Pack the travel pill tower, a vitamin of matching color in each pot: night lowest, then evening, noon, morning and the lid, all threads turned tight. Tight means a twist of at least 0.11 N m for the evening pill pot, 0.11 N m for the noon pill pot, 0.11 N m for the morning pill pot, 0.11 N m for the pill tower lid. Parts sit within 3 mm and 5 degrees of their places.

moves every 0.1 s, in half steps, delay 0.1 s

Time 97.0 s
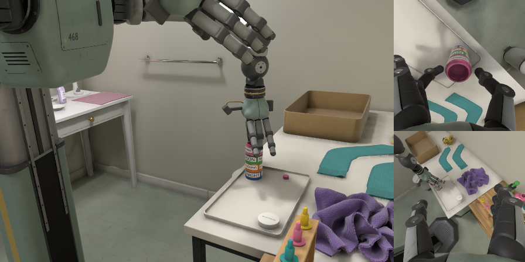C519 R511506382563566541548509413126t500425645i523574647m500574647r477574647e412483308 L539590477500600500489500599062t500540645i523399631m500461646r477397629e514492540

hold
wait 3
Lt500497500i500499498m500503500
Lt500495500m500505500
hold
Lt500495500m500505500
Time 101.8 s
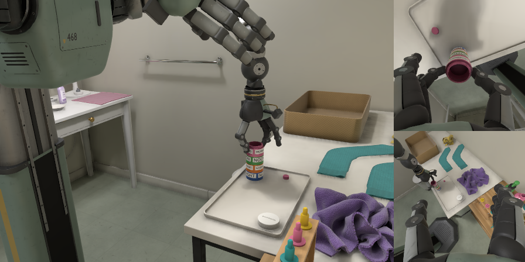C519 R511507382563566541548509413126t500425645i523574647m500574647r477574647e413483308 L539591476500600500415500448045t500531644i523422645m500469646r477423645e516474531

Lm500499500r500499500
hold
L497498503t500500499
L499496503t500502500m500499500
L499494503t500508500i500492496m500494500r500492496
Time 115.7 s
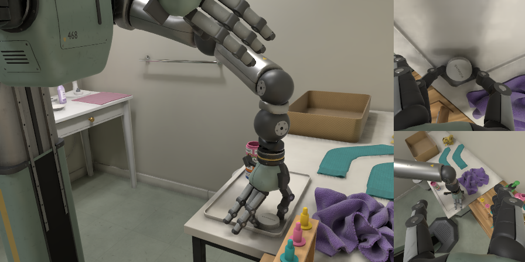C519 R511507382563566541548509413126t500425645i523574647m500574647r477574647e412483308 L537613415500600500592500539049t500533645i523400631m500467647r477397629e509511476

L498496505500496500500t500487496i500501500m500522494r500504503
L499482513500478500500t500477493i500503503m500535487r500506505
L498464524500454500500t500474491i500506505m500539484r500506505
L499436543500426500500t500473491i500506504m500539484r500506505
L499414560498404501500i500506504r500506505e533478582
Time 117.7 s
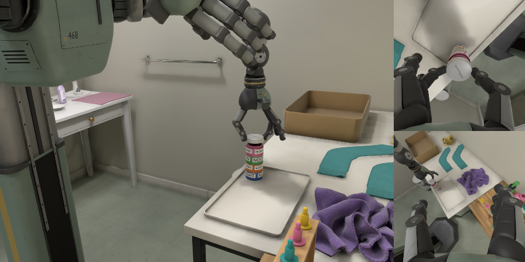C519 R511507382562566541548509413126t500425645i523574647m500574647r477574647e412483308 L538584477500600500400500490045t500531644i523423645m500469646r477422645e514485540

hold
hold
hold
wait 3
L497500499
L499502496
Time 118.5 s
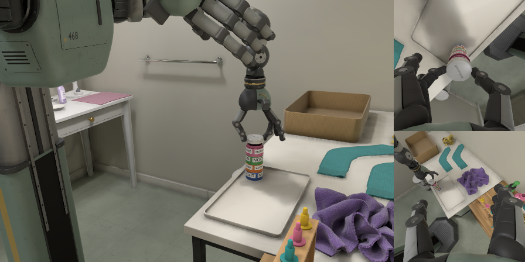C519 R511507382563566541548509413126t500425645i523574647m500574647r477574647e412483308 L538584476500600500400500491045t500531644i523423645m500469646r477422645e514485540

L499504498
L498504501
L497506503
L499506503
L499506503
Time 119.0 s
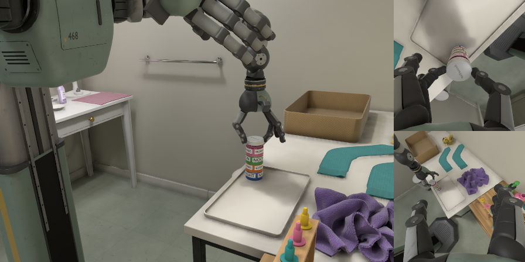C519 R511507382563566541548509413126t500425645i523574647m500574647r477574647e412483308 L538585476500600500400500491045t500531644i523423645m500469646r477422645e514485539

L498508501500504500500
L496508501500524500500
L496510501499550498500
L496510501501580497500
L495508504502600499500e503486490
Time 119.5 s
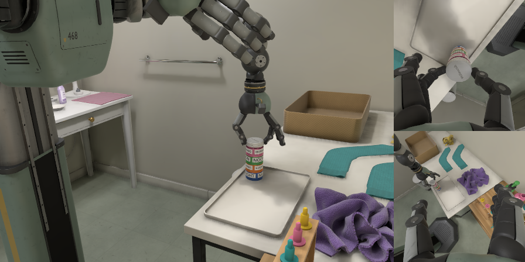C519 R511506382563566541548509413126t500425645i523574647m500574647r477574647e412483308 L538586476501600500402501518045t500531644i523423645m500469646r477422645e514485539

L494510502502608499500e503484486
L494510502502612499500e503486490
L494508502502612499500e503486490
L495510504502612499500e503484490
L495510504502612499500e503484490
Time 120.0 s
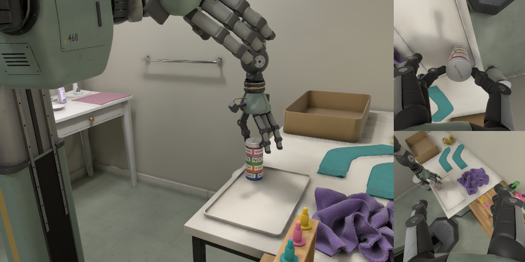C519 R511506382563566541548509413126t500425645i523574647m500574647r477574647e413483309 L538587476501600500464500593045t500531644i523423645m500469646r477422645e515479537

L494508507502610499500e502484489
L494510507502610499500e502486489
L496510506502612499500e502484489
L496510506502612499500
L497510508502612499500e502500493
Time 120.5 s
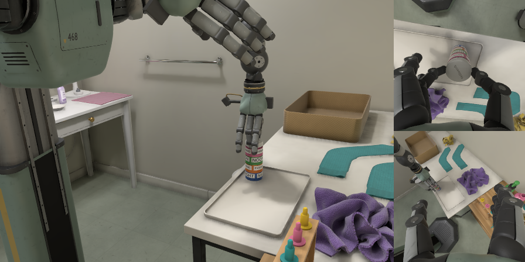C519 R511506382563566541548509413126t500425645i523574647m500574647r477574647e412483308 L539587476501600500562500579045t500531644i523423645m500469646r477422645e515474535

L497510508502612499500e502500493
L497510508504612499500e503512497
L497510508504610499500
L498510507502612499500e502506495
L498510507502612499500e502506495
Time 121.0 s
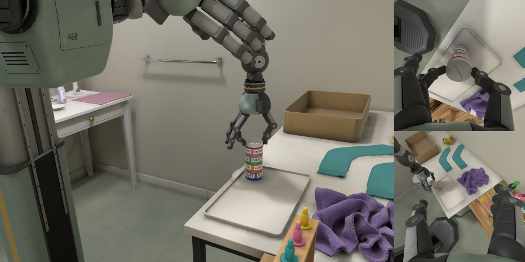C519 R511506382563566541548509413126t500425645i523574647m500574647r477574647e412483308 L539587476500600500599500487045t500531644i523423645m500469646r477422645e515474534

L498510507501612497500e502512495
L500510504501612497500e502506495
L500510504501612497500e503504490
L500510504501612497500e502510499
L498510505501612497500
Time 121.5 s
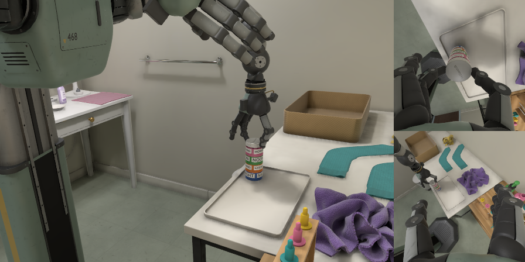C519 R511506382563566541548509413126t500425645i523574647m500574647r477574647e413483308 L539587476500600500538500407045t500531644i523423645m500469646r477422645e515474534

L498510505501610497500e502508495
L497510503502612499500e502504495
L497510503502612499500
L497510503501610497500
L498510505499592498500
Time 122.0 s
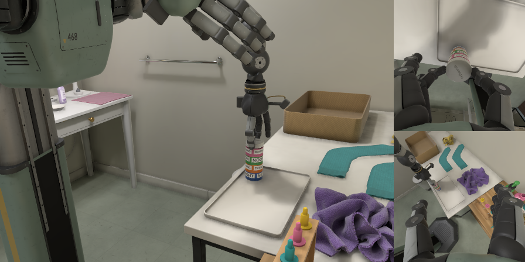C519 R511506382563566541548509413126t500425645i523574647m500574647r477574647e413483309 L539587475500600500440501420045t500531644i523423645m500469646r477422645e515471532

L498510505500566500500
L499510503501536502500
L499510503501514502500
hold
hold
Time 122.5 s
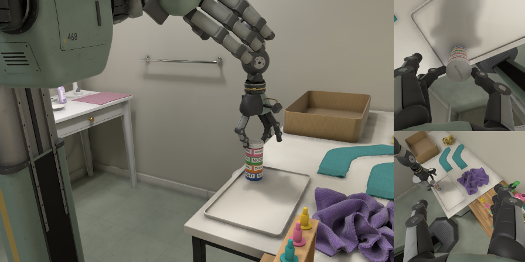C519 R511506382563566541548509413126t500425645i523574647m500574647r477574647e413483309 L539587476500600500412500452045t500531644i523423645m500469646r477422645e515470531

L497496503
L497484503
L498480501
L497476499499496498500
L495478493499476498500
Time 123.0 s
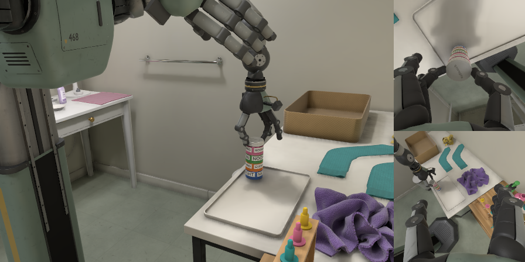C519 R512507382562566541548509413126t500425645i523574647m500574647r477574647e412483308 L539584476500600500413500451045t500531644i523423645m500469646r477422645e514468532

L497482482500450500500
L497488463499420503500e509510473
L500492442499398503500
L497496424499386503500
L497498412500386500500
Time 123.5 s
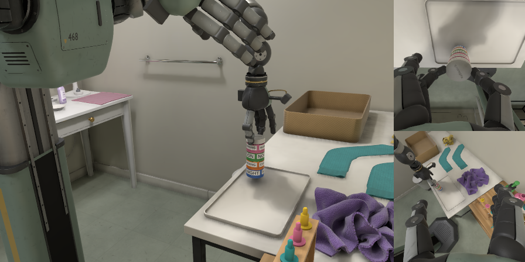C519 R511506382563566541548509413126t500425645i523574647m500574647r477574647e412483308 L538581465500600500462500408045t500531644i523423645m500469646r477422645e517472524

L495502408500384500500
L494508406498384501500
L495526408498386501500
L497546407498384501500
L497570407498384501500e492576398
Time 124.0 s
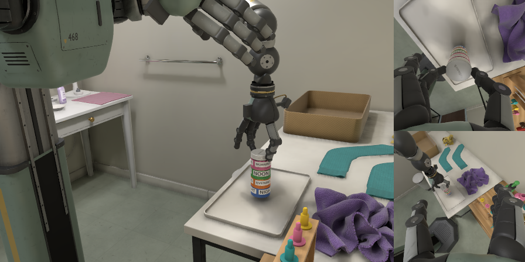C519 R511506382563566541548509413126t500425645i523574647m500574647r477574647e412483308 L538585439500600500564500423045t500531644i523423645m500469646r477422645e519485502

L498584409498384501500e479580394
L496600420498386501500e470594404
L499596436500390500500t500478493m500536487
L502564459500408500500t500484496m500515496
L499534479497434499500t500486496
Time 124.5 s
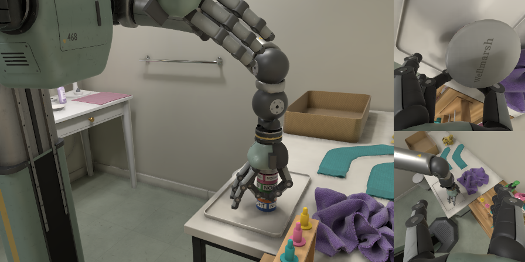C519 R512507382562566541548509413126t500425645i523574647m500574647r477574647e413483309 L537607417499600501599501517000t500512639i523423645m500499635r477422645e511506478

L496516495497466499500t500509506i500474484m500485511r500475484
Lt500506504m500488509
L501498502t500502503i500479486m500491507
Lt500496502m500499503
Lm500503501
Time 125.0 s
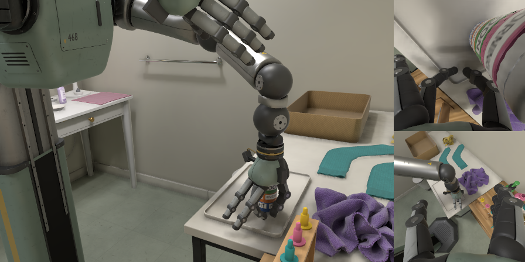C519 R511506382563566541548509413126t500425645i523574647m500574647r477574647e413483309 L537610415500600500592500538010t500516645i523399630m500489646r477399631e510508477

Lt500494500m500504501
L497498503t500494500m500505500
L497494503t500502500m500497500
L499484503t500507500m500492500
L499468503t500511500m500488500
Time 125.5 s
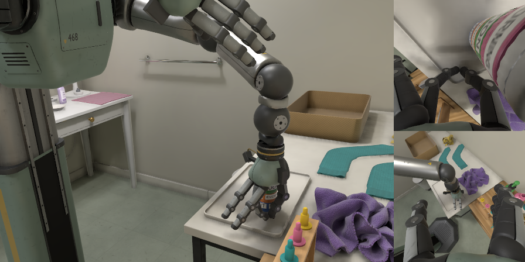C519 R511506382563566541548509413126t500425645i523574647m500574647r477574647e413483308 L537609415500600500593500538002t500511645i523398629m500492647r477398629e511508477

L499446503t500512500m500487500
L497434503500508500500t500513500m500487500
L498440507500530500500t500513500m500488500e511456507
L497450510500556500500t500513500m500488500e510452505
L501434515500586500500t500513500m500488500
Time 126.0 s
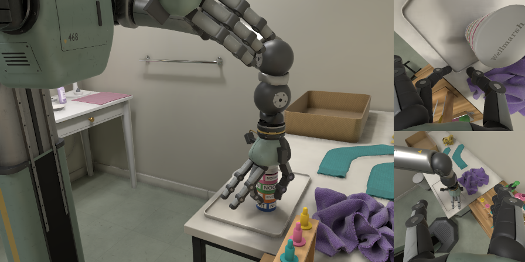C519 R511506382563566541548509413126t500425645i523574647m500574647r477574647e413483308 L537596416500600500597500523036t500527645i523398629m500474647r477398629e514497481

L503422520499608498500t500513500m500488500
L504434526499616498500t500513500m500488500
L501460532501618497500t500511500m500490500
L503480531501618497500
L505494530500618500500
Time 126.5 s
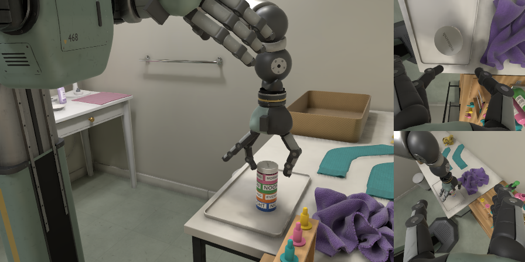C519 R511506382563566541548509413126t500425645i523574647m500574647r477574647e413483309 L539581422501600500571499429068t500543646i523398629m500458647r477398629e517481488

L505500530500618500500
L503500531501618497500e498464505
L503498531501616497500e496458506
L502498529499618498500
L503498525499616498500
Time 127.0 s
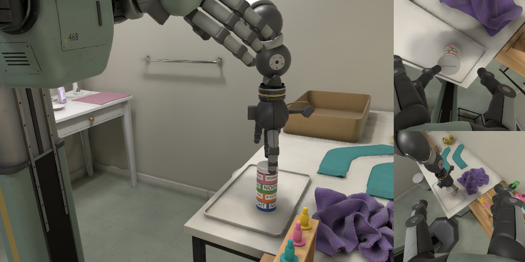C519 R511507382563566541548509413126t500425645i523574647m500574647r477574647e413483308 L540581429500600500468500405073t500546645i523398629m500456647r477398629e516471491

L503498520499610498500
L501498515500586500500
L500500511500562500500
L498498505499530498500
L497498503499508498500
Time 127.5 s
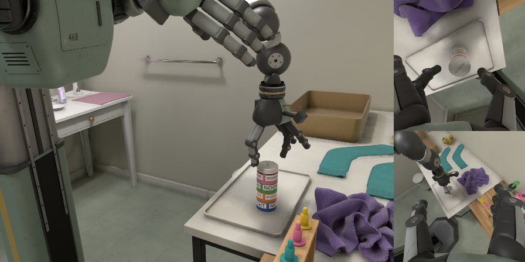C519 R511507382563566541548509413126t500425645i523574647m500574647r477574647e413483308 L541581433500600500410500457073t500546645i523398629m500456647r477398629e515465491

L499498503500500500500
hold
hold
hold
hold
L494508507500524500500t500498500m500502500
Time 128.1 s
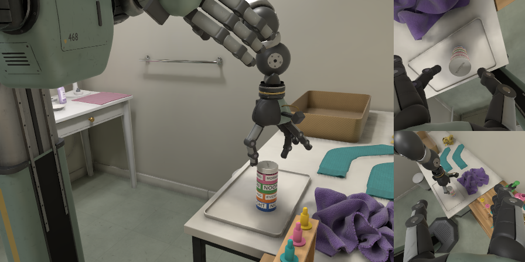C519 R511507382563566541548509413126t500425645i523574647m500574647r477574647e413483308 L541581433500600500409500458073t500546645i523398629m500456647r477398629e515465491

L491518510500546500500t500496500m500504500
L493520509499540498500
L496520506499522498500t500496500m500505500
L497516503500510500500t500496500m500505500
L499510503t500496500m500505500
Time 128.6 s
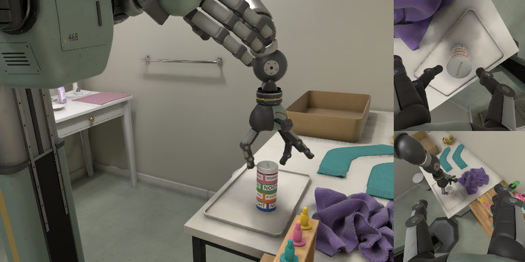C519 R511506382563566541548509413126t500425645i523574647m500574647r477574647e413483309 L540586434500600500401500484065t500542645i523398629m500460647r477398629e515466489

Lt500496499m500505499
Lt500495499m500505499
Lt500495500m500505500
Lt500495500m500505500
Lt500495500m500505500
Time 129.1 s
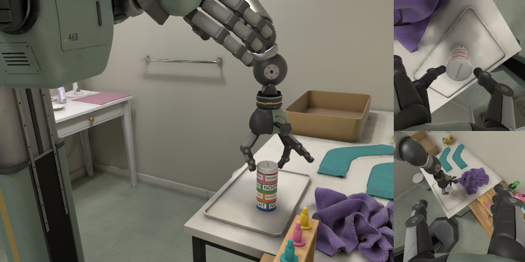C519 R511507382563566541548509413126t500425645i523574647m500574647r477574647e413483309 L540587434500600500401500485053t500537645i523398629m500467646r477398629e515467489

Lt500495500m500501500
L499502503t500496499m500506499
L499506503500496500500t500487497i500504504m500521494r500502502
L497508503500474500500t500478494i500506505m500536487r500506505
L497508503500448500500t500475492i500506505m500539484r500508506
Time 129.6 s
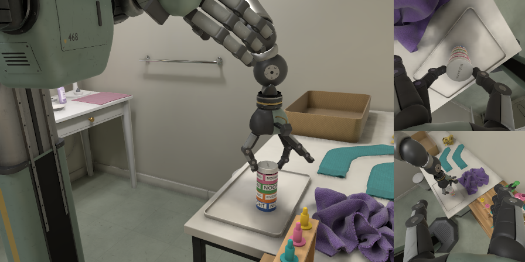C519 R511506382563566541548509413126t500425645i523574647m500574647r477574647e413483309 L540587434500600500402500481046t500533645i523399631m500469646r477398630e515468490

L499506503498418501500t500474492i500506505m500539484r500507506
L499504503499398503500i500506505r500506505
L499504503501390502500i500507505r500507505
L501504504501386502500
L501504504500384500500
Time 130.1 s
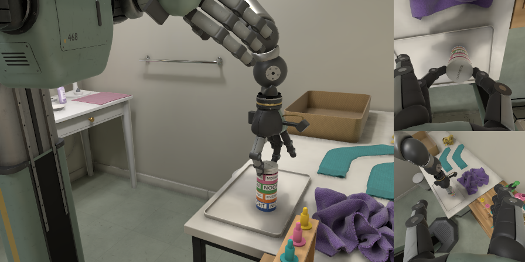C519 R511506382563566541548509413126t500425645i523574647m500574647r477574647e413483308 L540588434500600500450500414045t500532644i523409638m500470646r477409639e517476494

L500502504500388500500i500504503m500538485r500504502
L498502505499386503500i500505503r500504502
L500504504499386503500r500505503e503532507
L500502504501386502500i500501500r500505503
L500502504500386500500i500501500
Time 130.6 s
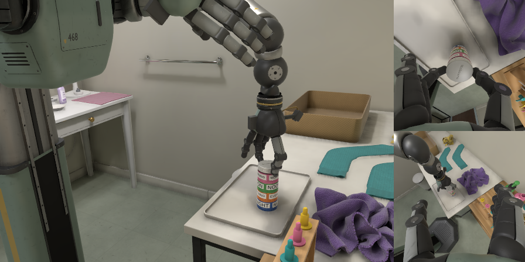C519 R511506382563566541548509413126t500425645i523574647m500574647r477574647e413483308 L540587434500600500551500414045t500532644i523415642m500470646r477416642e519484498

L499502503498388501500i500502501r500502501
L500502504499386503500i500504502e502514499
L500502504499386503500e499508498
L497502503501386502500e502502493
Re504502500 L497502503499386503500i500503501r500501500e502500495
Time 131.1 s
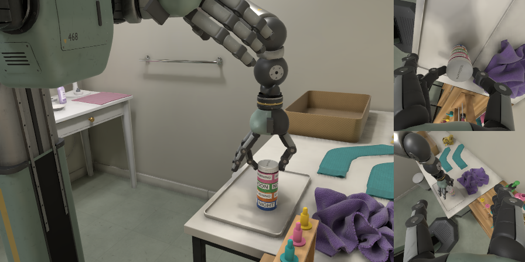C519 R511507382563566541548509413126t500425645i523574647m500574647r477574647e413484309 L540588434500600500600500501045t500532644i523418643m500470646r477418644e519487499

L497502503499386503500e499504498
L499502503499386503500e500498494
L497500503499386503500i500502501r500503501
L497502503499388503500e501504497
L499502503499386503500e499500496
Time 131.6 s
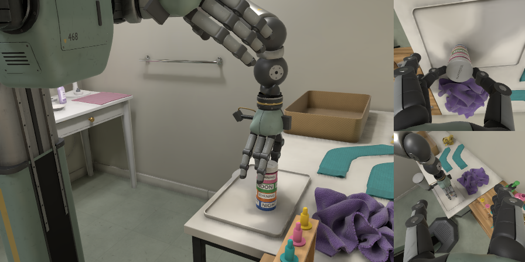C519 R511507382563566541548509413126t500425645i523574647m500574647r477574647e413484308 L540588434500600500547500588045t500532644i523421645m500470646r477421644e519487500

L499500503501388502500e499502492
L499500503498388501500e503500497
L498502501498388501500e499504498
L497500503499388503500e500500496
L499500503499388503500
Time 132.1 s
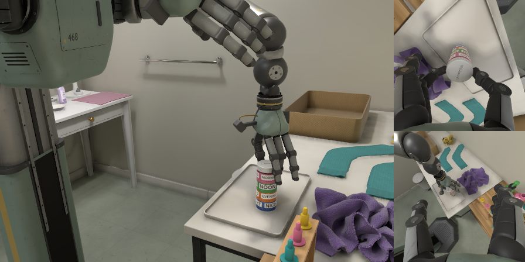C519 R511507382563566541548509413126t500425645i523574647m500574647r477574647e413483308 L540587434500600500447500585045t500532644i523422645m500470646r477422645e519487499

L499500503498392501500e500516504
L499500503498410501500
L499500503498432501500
L499494503500462500500
L499488503500488500500
